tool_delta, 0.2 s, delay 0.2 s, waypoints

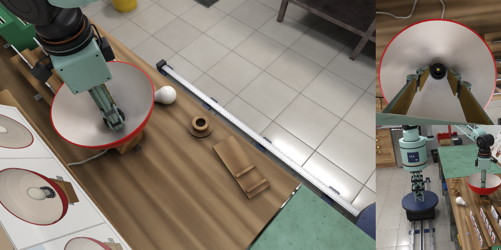R -230 543 360, 0 100 0, -47 0 88, 61. Camera 670, -6 86 50, 100 7 0

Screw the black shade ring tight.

R500500500500500420500
